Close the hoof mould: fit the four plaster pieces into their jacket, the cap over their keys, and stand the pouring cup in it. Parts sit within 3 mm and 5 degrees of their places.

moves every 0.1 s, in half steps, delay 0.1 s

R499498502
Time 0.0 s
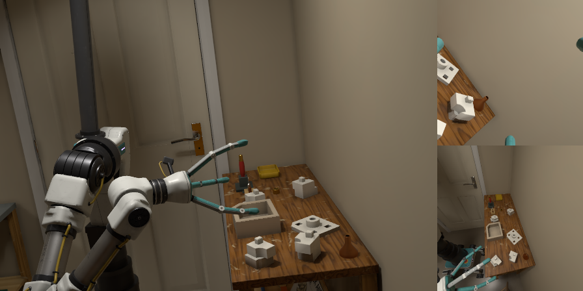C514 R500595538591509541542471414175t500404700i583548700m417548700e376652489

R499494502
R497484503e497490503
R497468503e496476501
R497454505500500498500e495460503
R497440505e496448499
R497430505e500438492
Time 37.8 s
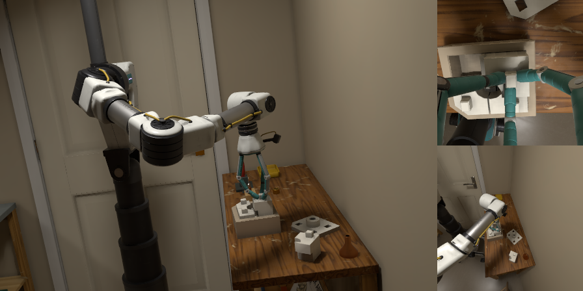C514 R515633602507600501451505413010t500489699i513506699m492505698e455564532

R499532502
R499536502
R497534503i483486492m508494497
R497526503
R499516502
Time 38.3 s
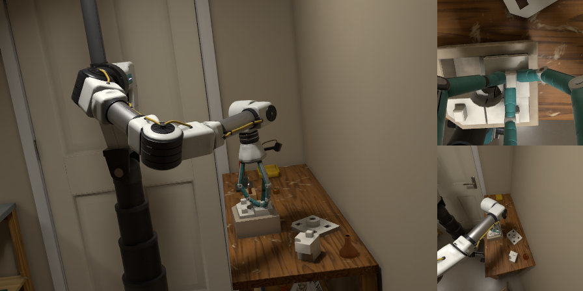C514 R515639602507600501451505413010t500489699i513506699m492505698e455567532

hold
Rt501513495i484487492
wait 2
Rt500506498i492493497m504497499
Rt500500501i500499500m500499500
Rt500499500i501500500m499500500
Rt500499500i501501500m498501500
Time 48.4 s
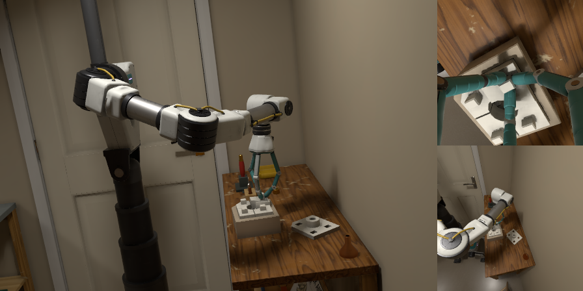C514 R517640623491599495557501418010t500488698i508505698m489506698e476564553

Rt499513496i494496498
hold
Rt499511496i495496498m514486493
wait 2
Rt499506498i498498499m507493497
Rt500500501i500500501m501500500
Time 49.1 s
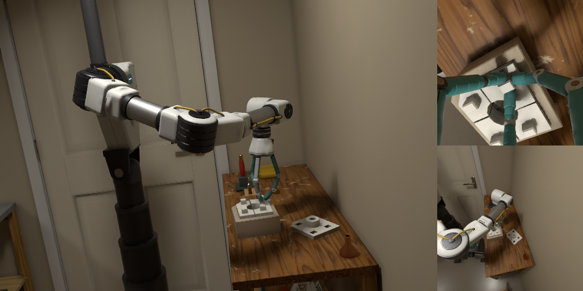C514 R517641623491599495557501418010t500488698i507504698m488506698e475565553

Rt500499500i501501500m499500500
Rt500498500i502501500m499500500
Rt500498500i503501500
R499500502m500500499
R499494502t500495500i505503500m498501499
R499482502
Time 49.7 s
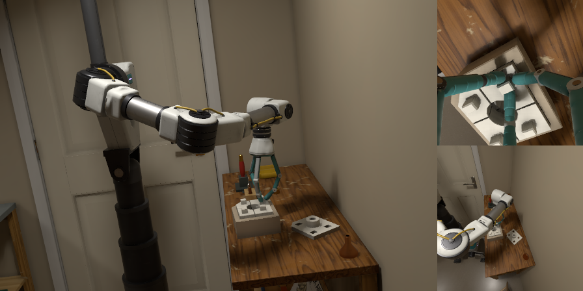C514 R518642623492600495557501418014t500487698i508505697m485508699e475565553

R499464502t500493500i509505501m496502500
R498440500t500496501i507503502m497502501
R503432495499508496500t500495501i507504502m496503501
R511434485498522490500
R519450477498538484500t500495500i505503500m495503500
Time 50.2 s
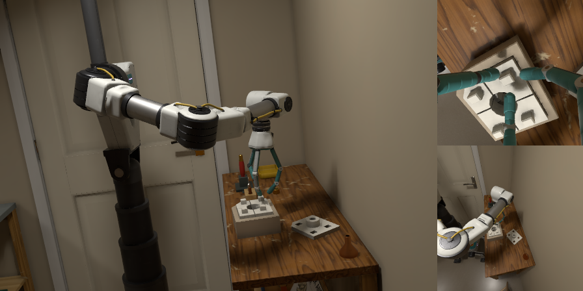C514 R518635623492600495556500417031t500478699i519511699m481511699e476561552

R527470467499552478500
R532484461501562473500t500495500i504502500m496503500
R536494456503568470500i503502500m497502500
R536498456507568469500t500495500i505503500m495503500
R536502456509570469500
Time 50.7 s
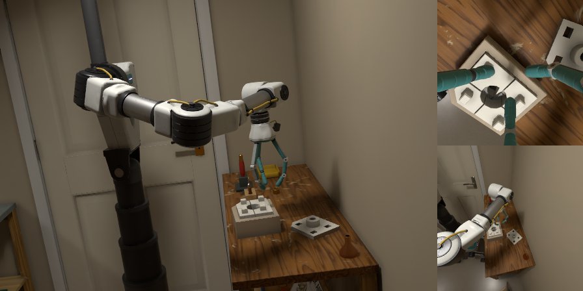C514 R524628616505600495526494404045t500471699i525514699m475515699e472559546

R536502456511570468500t500495500i505502500m496502500
R538502455513570468500i503502500
R538502455515568469500t500495500i505503500m496502500
R538502453519568469500
R539502451523570468500t500495500i504502500m495503500
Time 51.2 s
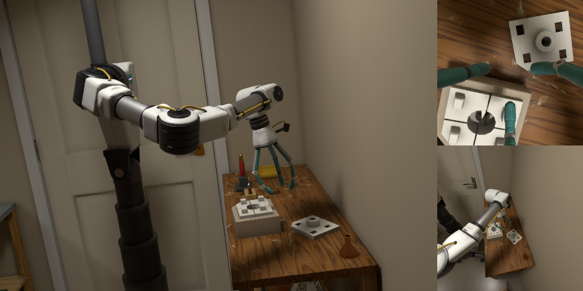C514 R533629607523597495478501403060t500464699i531518699m469518699e465560538

R543504448528576464500t500495500i504502500m496503500
R544504446532578463500t500495500i504502500m495503500
R546504445536578464500t500496500i504502500m496502500
R540504453535566467500t500496500i504502500m496502500
R532502463529552474500i503502500
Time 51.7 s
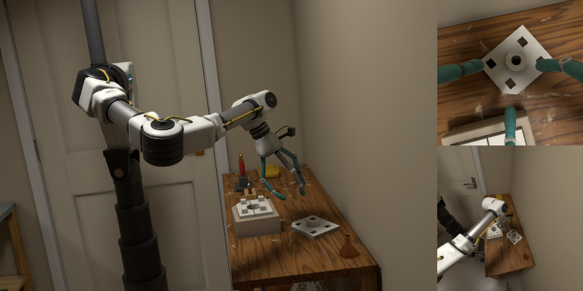C514 R543630596543590496437527428075t500456699i538522699m462522699e455565531

R521500476520534481500
R512498489
hold
hold
hold
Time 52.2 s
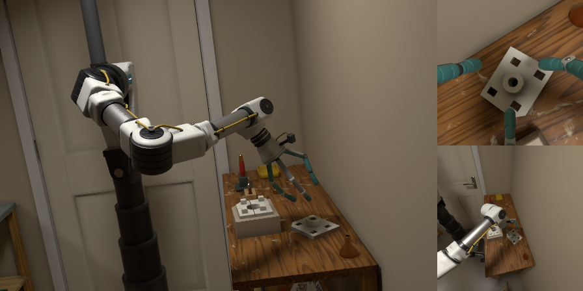C514 R548630591554584496426545450080t500453699i540523699m460523699e449567528

R501508504500500510500t500501500i499499500m501499500
R508518506501500520500t500503500i498499500m502499500
R516536508501500537500i496498500m504498500
R525550510502500551500t500510499i488493499m512493499
R528560512503500561500t500503500i497498500m503498500
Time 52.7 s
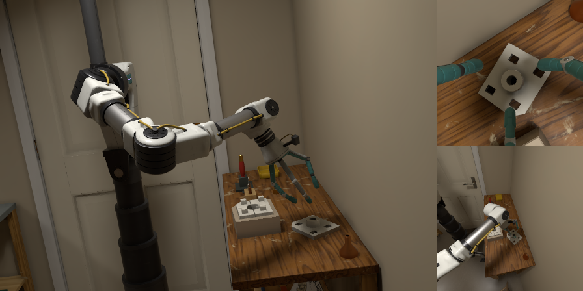C514 R549633591546588497423539450076t500456699i538522699m462522699e452568531

R528564514503500563500t500506500i493496500m506496500
R526562514504498557500t500500501i501501501m498501501
R522558513504498549500t500501501i499500501m501500501
R513554509502500533500t500501500i501500500
R506550507500500518500
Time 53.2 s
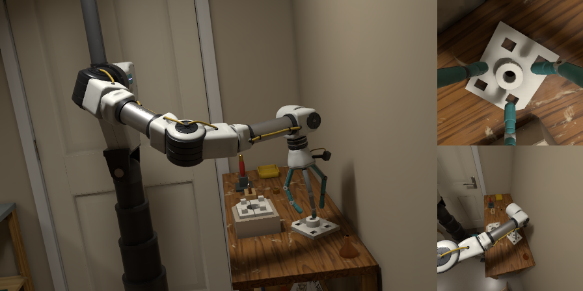C514 R552646593508600500413507450061t500462700i532519700m468518700e469570548

R501538504t500501500
R498524500t500502500i497499500m503498500
R498512500t500508500i492496500m507495500
Rt500512500i490494500m511494500
Rt500507500i496497500m501499500
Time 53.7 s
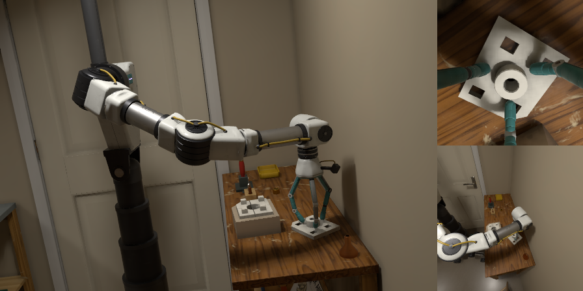C514 R552654594500600500413500450053t500467699i528516699m472516700e473572554

Rt500505499i493496498m508495498
Rt500510497i484491495m517490495
Rt500514495i479488493m522487492
Rt500514495i479488493m522488492
hold
Rt500515496i477487492m523487492
Rt500517495i475486490m526486490
Rt500518495i474485490m527485490
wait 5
R497480503
R497460503
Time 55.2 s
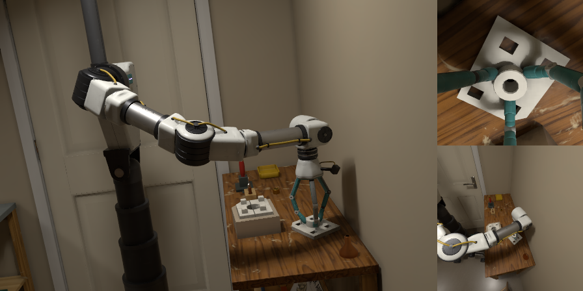C514 R552654593500600500413500450036t500476698i522512699m478512699e473572554

R499428502
R497400503
R491378504500502500500
R476372510500506500500
R444392522500516502500
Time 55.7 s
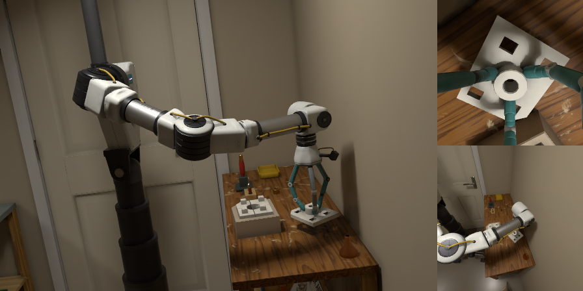C514 R552642594501600500413501451036t500476698i522512699m478512699e473567551

R412420534499524502500
R384454547499532502500
R370478551498536500500
R365492554500538502500
R367500552500538502500
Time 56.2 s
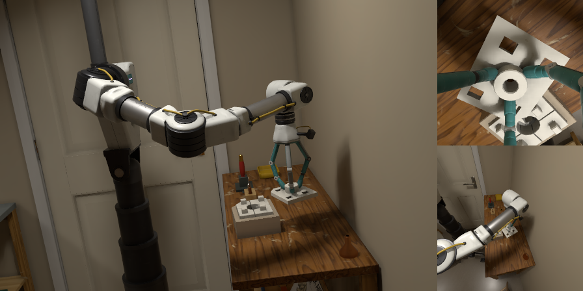C514 R536627600501600500406501465036t500476698i522512699m478512699e468564544

R374508550500536502500
R386514547500532502500
R408516537500526502500
R433514529500518502500
R459508516
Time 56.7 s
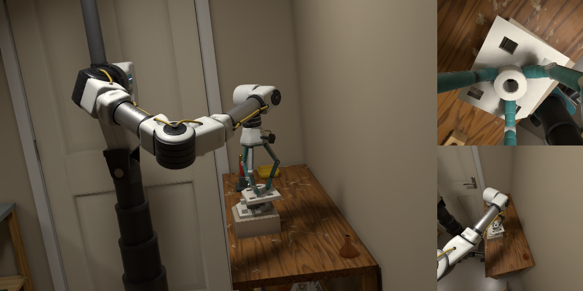C514 R513629610501600500401501488036t500476698i522512699m478512699e461569539

R480504509t500517495i473486490m526484489
R491500504500502502500
hold
hold
hold
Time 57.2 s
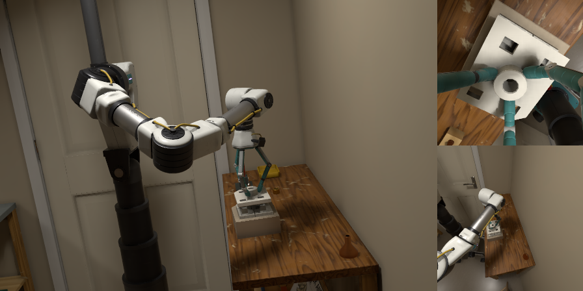C514 R508630612500600500400500492036t500476698i521512699m478512699e460571539

hold
hold
R499498502
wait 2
R502506501
R504512499i474485490m527486489
R504518499
R502516500
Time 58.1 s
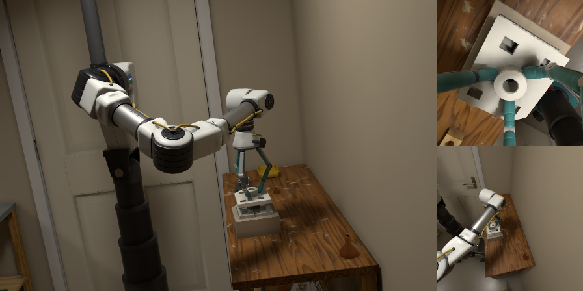C514 R509632612500600500400500492036t500476698i521512699m478512699e460571539

R499516502
R499516502
R497520503
R499520502
R499514502
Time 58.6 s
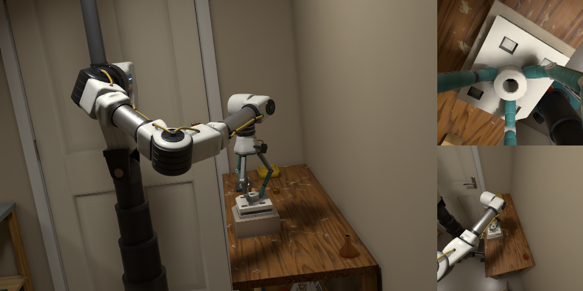C514 R509636611500600500400500492036t500476698i522512699m479512699e459573539

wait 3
R499500502t500509498i487492496m513492496
Rt500499500i500500501m500500501
Ri501500500m499500500
Rt500499500i501501500m499501500
Rt500498500i501501499m499501499
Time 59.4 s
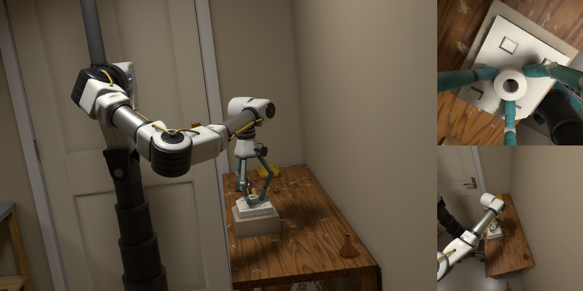C514 R509638611500600500400500492040t500474698i524513699m477513699e459573539

Rt500497500i502501500m498501500
Rt500492500i507504500m493504500
Rt500493501
Rt500495501i505503500m495503500
Rt500498501
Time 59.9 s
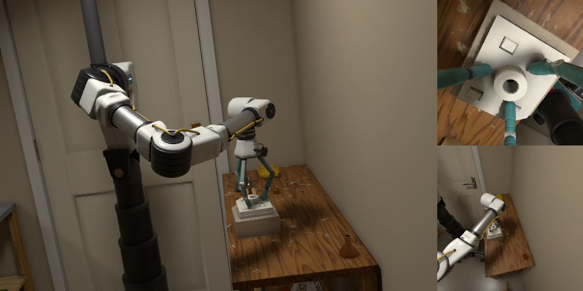C514 R509638611500600500400500492056t500466699i530517699m470517699e459573539

R499492502t500496500i503502500m497502500
R499482502
R499464502t500496500i503503500m497502500
R499444502
R511432487497494497500
R532434461495486489500
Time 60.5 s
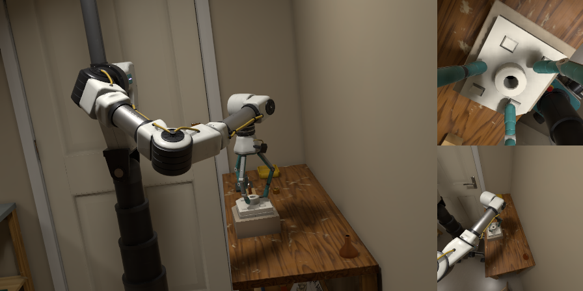C514 R509634611500600500400500492066t500460699i534520699m466520699e460572539

R555452431491478482500t500502500i497498500m503498500
R570474410490474476500t500507499i491495499m509495499
R580494400487470472500t500501500i500499500m501500500
R586504396485468471500t500499501i502501501m498501501
R587508394483468471500t500499501i502501501m497501501
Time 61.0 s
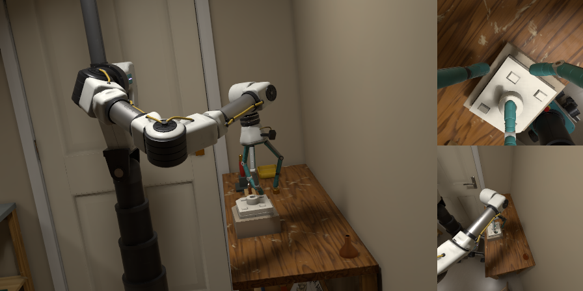C514 R520625598511599496403510479055t500465699i529517698m471517699e457565533

R587508392483468471500
R587510392481468472500t500502500m502499500
R587510392480468470500t500507498i492495498m510495498
R587512392478468470500t500503500i498499500m502499500
R587510392476470471500t500505499i495497499m505497499
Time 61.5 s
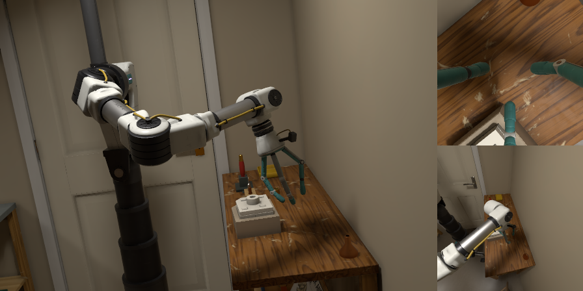C514 R538627576531594489413523456054t500466699i529517699m472516699e449561526

R584510397477472473500t500509499i490494498m509495498
R579510404477474475500t500500501i501500501m499501501
R568508417480478478500t500496501
R552506434484482483500
R535502456489488488500m498501500
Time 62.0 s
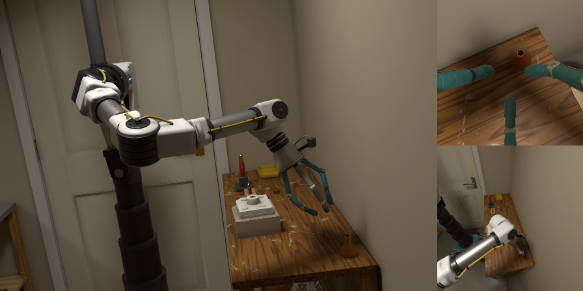C514 R555630555549586483428528437047t500469699i526515699m474515700e444560523

hold
R507496494497498495500
hold
hold
hold
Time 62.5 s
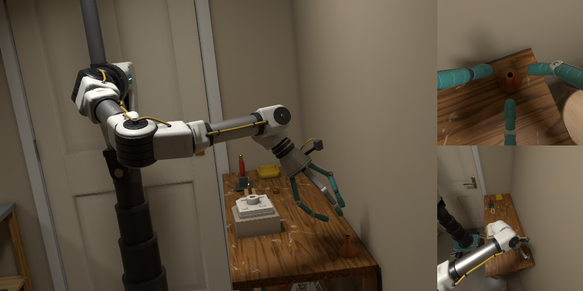C514 R560630549554582481433529432051t500468699i528516700m472516700e442560522

R506514500501500504500t500502500i498499500m502499500
R512530499502500510500t500504500i494497499m505497499
R520546497504500516500t500501500i498499500m502499500
R524554496504500517500t500504500i496498500m504498500
R525558494506500517500t500504500i497498500m503498500
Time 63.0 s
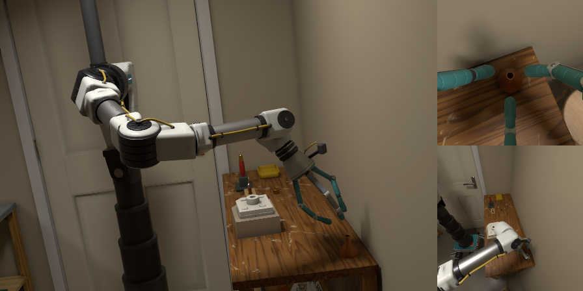C514 R562634549551584482432527432044t500471699i524514699m476514699e445562524

R523558494505500513500t500504500i496498500m504497500
R519558495502500510500t500504500i497498500m503498500
R514552499501500506500t500504499i495497499m505497499
R508540500t500501500i499499500m501499500
R502526501t500502499i496498499m504498499
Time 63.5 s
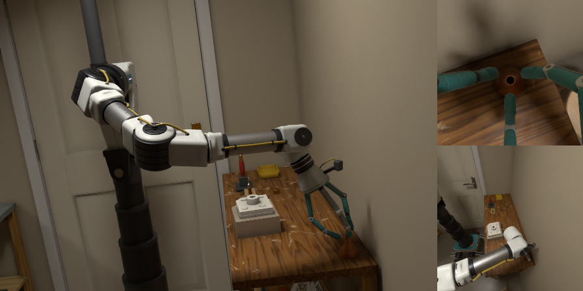C514 R566646547543589485429523433031t500478699i519511699m481511699e452566529

Rt500507498i491495497m509495497
Rt500500501i499500500m501500500
Ri505503502m495503502
Rt500499501i502501502m498501502
R499498502t500505500i497498501m503498501
